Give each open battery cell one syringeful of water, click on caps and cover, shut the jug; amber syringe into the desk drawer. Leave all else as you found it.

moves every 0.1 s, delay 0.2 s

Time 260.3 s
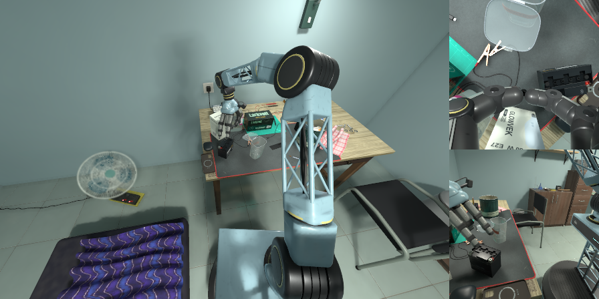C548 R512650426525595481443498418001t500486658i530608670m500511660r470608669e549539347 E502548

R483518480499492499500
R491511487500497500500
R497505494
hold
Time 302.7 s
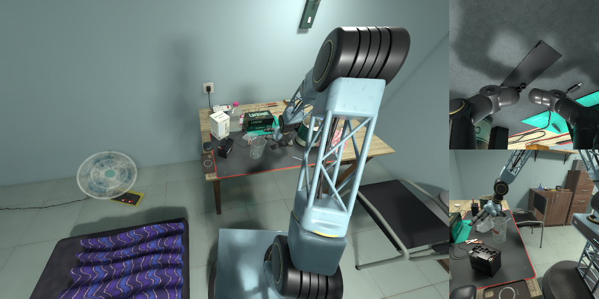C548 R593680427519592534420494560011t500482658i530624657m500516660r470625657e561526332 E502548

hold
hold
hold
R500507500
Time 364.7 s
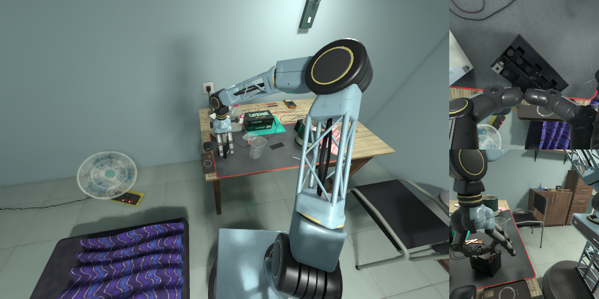C548 R496661411504600498524497403001t500486658i530606671m500510660r470606671e566536342 E502548

R498496500506500477500e458502505
R498498500506499474500
R497498499507499474500
R498499499507499473500
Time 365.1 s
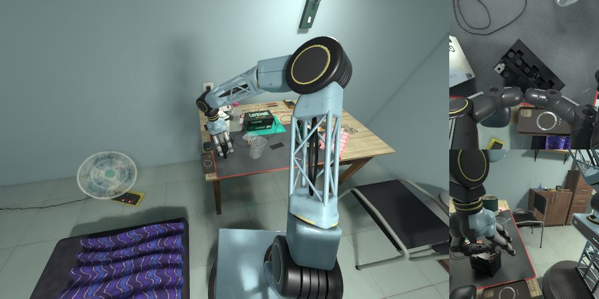C548 R496659411532595505524497403001t500486658i530606671m500510660r470605671e551535343 E502548

R499500499508500472500
R498501499508500470500
R498502499508499468500
R498504499508499467500
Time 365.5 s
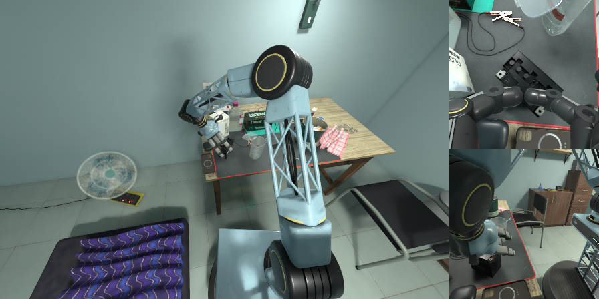C548 R497659411564576513524497403001t500486658i530606671m500510660r470605671e531541346 E502548

R498505499508499470500
R498505499508499474500
R500505499506500480500
R500507499504500486500
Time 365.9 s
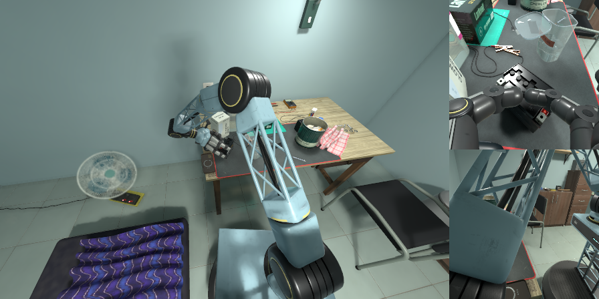C548 R497659411588543520524497403001t500486658i530606671m500511660r470605671e510553350 E502548

R500505500502500492500
hold
R500500500
hold
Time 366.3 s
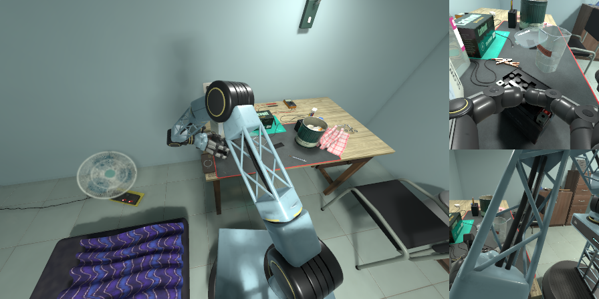C548 R496661411593531521523497403001t500486658i530606671m500511660r470605671e504560352 E502548

hold
hold
R500501500e503501502
R500502500
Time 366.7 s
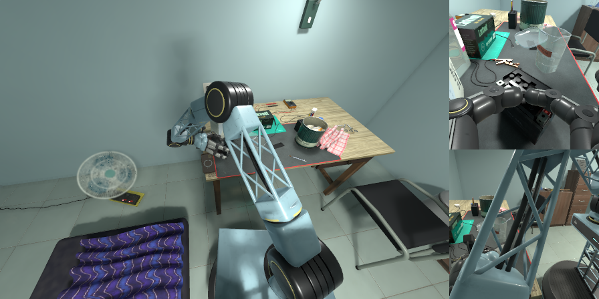C548 R496661411593531521523497403001t500486658i530606671m500511660r470605671e503560352 E502548

R501502500500499500500
R500502499
R500502499
hold
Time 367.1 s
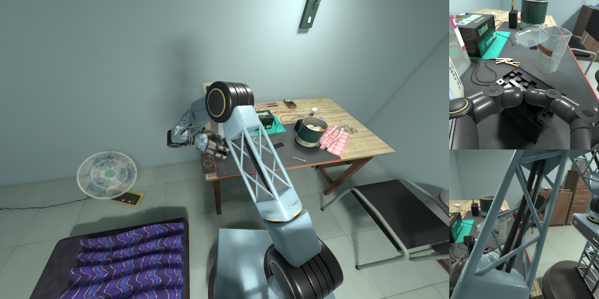C548 R497662411593531522524498403001t500486658i530606671m500511660r470605671e504560352 E502548

R501502500
R501500500m500497499
Ri500501499r500501499
Ri500502499r500502499
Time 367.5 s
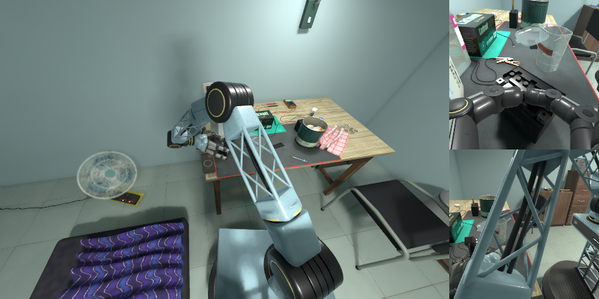C548 R496662411592531522524498403001t500486658i530606671m500511660r470605671e504560352 E502548

Rr500502498
hold
hold
Rt500501499m500498499r500501500
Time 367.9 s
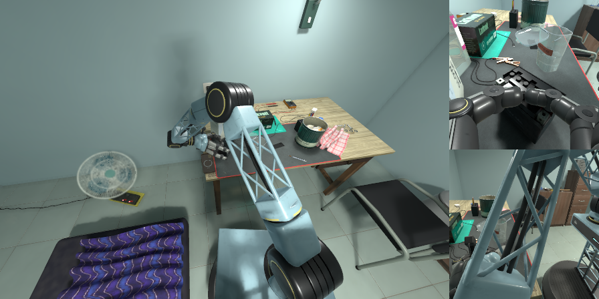C548 R497662411592531522524498403001t500486658i530608670m500511660r470607670e504560352 E502548

Rt500501500m500499500r500500501
Rt500499500m500501500r500499501
hold
Rt500498500m500501500
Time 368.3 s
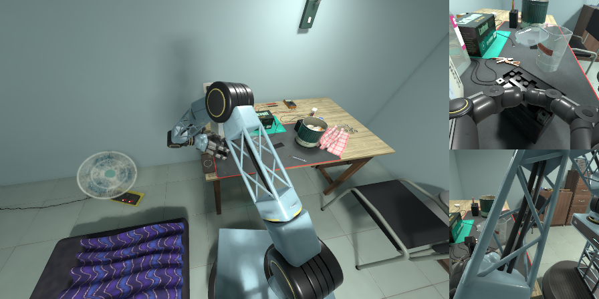C548 R497662411592531522524498403002t500486658i530608670m500511660r470607670e504560352 E502548

Rt500498500m500502500
Rt500495500m500504500
Rt500495500
Rt500497500i500501499r500501499
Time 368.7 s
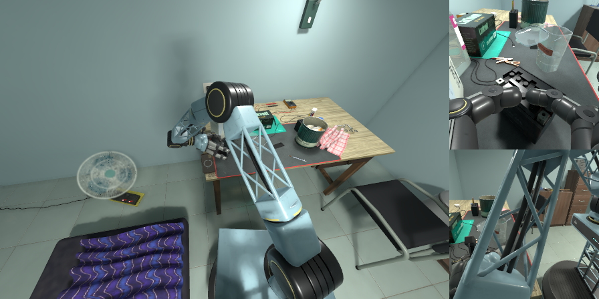C548 R497662411592531522524497403006t500484658i530608670m500513660r470606670e504560352 E502548

hold
hold
hold
R500492500499501503500e500490493
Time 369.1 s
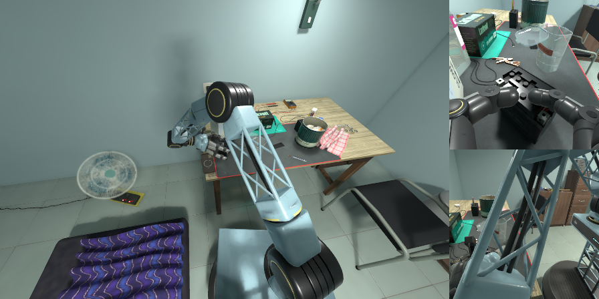C548 R497662411592531522524497403011t500481657i530608669m500515660r470607670e504560352 E502548

R500485500498503506500e504482489
R500483500498506513500t500501501i500505497m500501500r500505497e512476488
R501489502496509520500i500510493r500510493e524475492
R501492502496511526500t500501500i500512492r500512492e536474495
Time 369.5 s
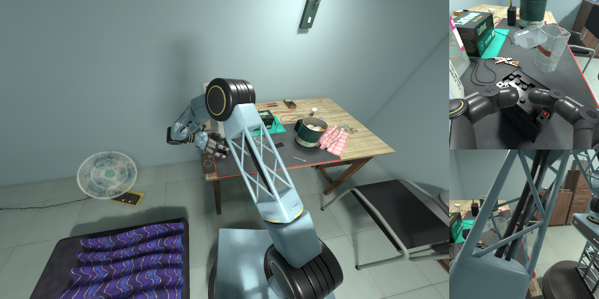C548 R496658410590539518521497402011t500481658i530610668m500516660r470608669e506554349 E502548

R501493502496512529500i500510492r500510492e545474497
R502495501497512531500r500507494
R502496501498513532500i500504497r500505496
R503498501499513532500
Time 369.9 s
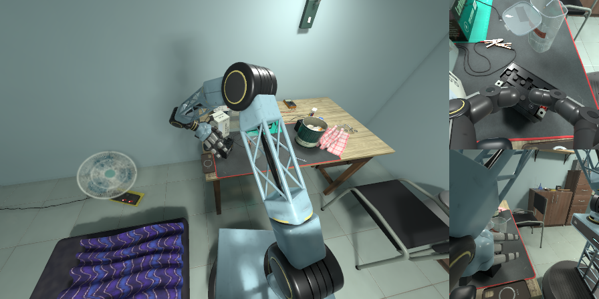C548 R496657411571570503506498400011t500482658i530622659m500516661r470621660e522544347 E502548

R502499501500513532500
R502500500501512532500
R503500500502512530500
R503501500503511527500
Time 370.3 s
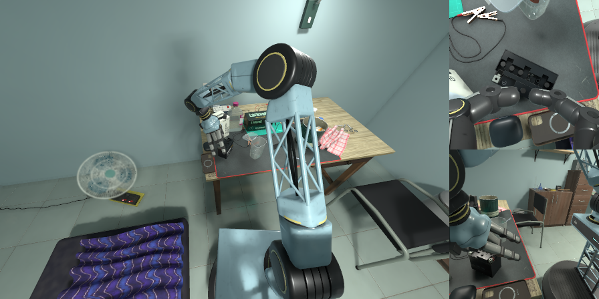C548 R496657411535593494489497401011t500482658i530625657m500516661r470625657e542535342 E502548

R502502500503509522500
R502503499503506517500
R501504499502504512500
hold
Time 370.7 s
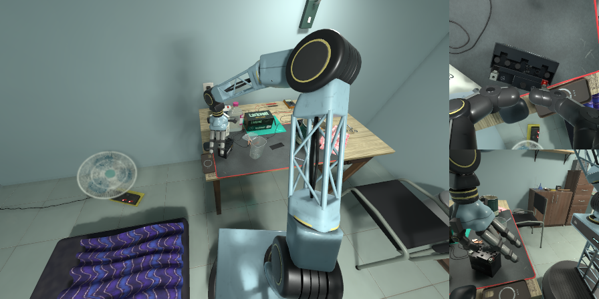C548 R496657411505600496477497403011t500482658i530624657m500516661r470625657e556530337 E502548

R501501500500501503500
hold
R501500500
hold
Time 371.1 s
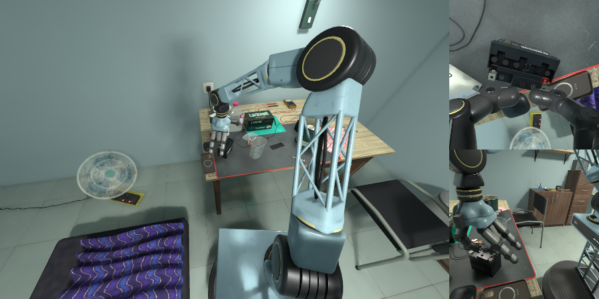C548 R496658411499600496475496403011t500482658i530624657m500516661r470625657e560529336 E502548

R500502500
R501507500
R500510500
R500511500
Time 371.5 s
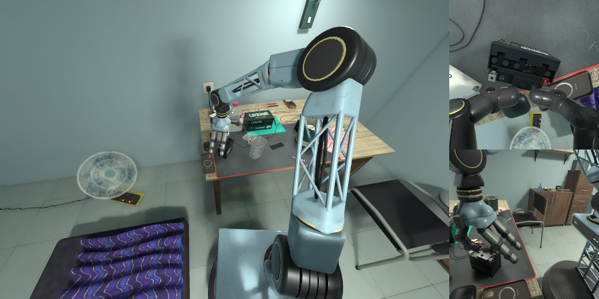C548 R496659411499600496475496403011t500482658i530624657m500516661r470625657e560530337 E502548

R500508500
hold
hold
hold
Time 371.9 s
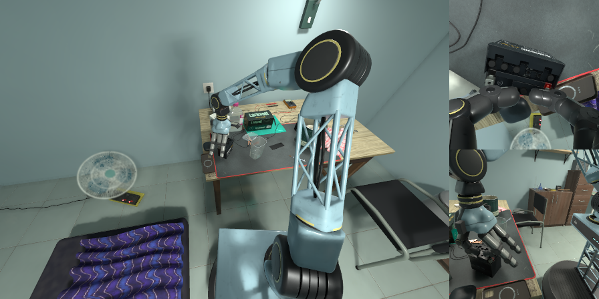C548 R496662411499600496475496403011t500482658i530624657m500516661r470625657e559531338 E502548

Rt500503500m500496500
Rt500505500m500494500
hold
Rt500504500m500494499
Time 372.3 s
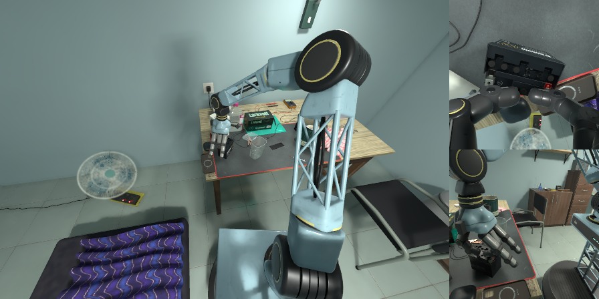C548 R496662411499600496475496403006t500484658i530624657m500513661r470625657e559531338 E502548

Rt500504500m500495499
Rt500499500m500498499
Rt500501498i500497502m500496497r500497502
Ri500495505r500495504
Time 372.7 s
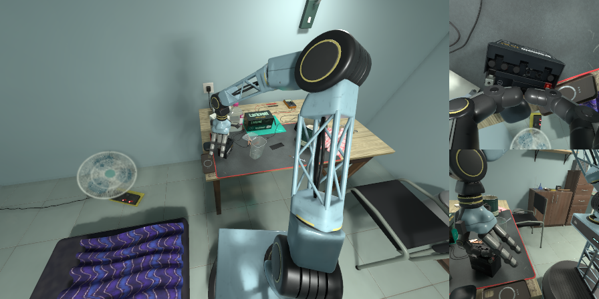C548 R496662411499600496475496403001t500486659i530624657m500511661r470625657e559531338 E502548

Rt500503498i500493506m500496498r500494505
R500498500i500492506r500492506
R500497500r500492506
R500496500i500495504r500493505
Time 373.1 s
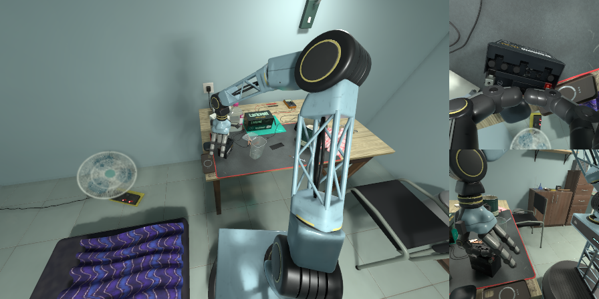C548 R496662411499600496475496403001t500485658i530617663m500510660r470618663e559531338 E502548

R500496500i500494504r500494504
hold
Ri500498501r500497502
Ri500499501
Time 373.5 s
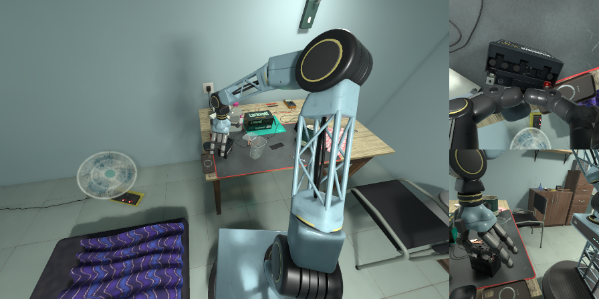C548 R496661411499600496475496403001t500486658i530609669m500510660r470609668e560531338 E502548

hold
R501499500500500499500
R501492499500502497500i500500499
R500485497499504493500
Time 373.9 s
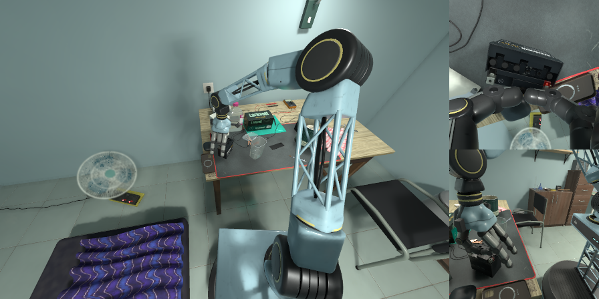C548 R496661411499600496475496403001t500486658i530609670m500510660r470608669e559531338 E502548

R499483493497507488500i500500499
R499489492495510484500
R500497492495511482500
R501502492495510483500
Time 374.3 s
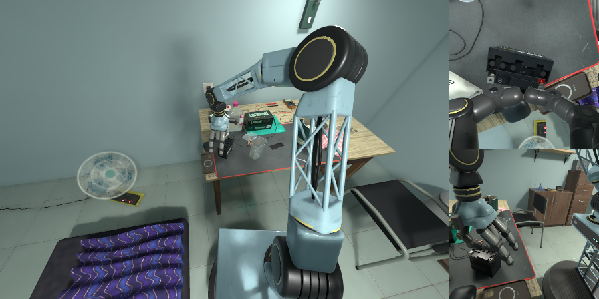C548 R496655409513599492466497406001t500486658i530608669m500510660r470608669e552529337 E502548

R500507494496507487500
R501510496497505492500
R501508498498503496500
R500503499499501498500
